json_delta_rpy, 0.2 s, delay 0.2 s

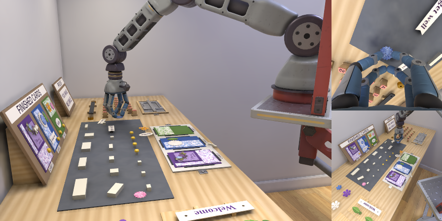R 941 105 38, 2 0 -100, 22 98 0, 18, tips 18 -16 147, 18 18 147, -18 7 144, -18 -7 144. Base. Camera 142 1018 351, 50 -83 -24, -86 -52 0

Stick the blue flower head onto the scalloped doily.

{"arm": {"position": {"x": -53.4, "y": 15.6, "z": 2.2}, "rotation": {"roll": -0.1, "pitch": 0.5, "yaw": -4.8}, "grip": 0.03}}
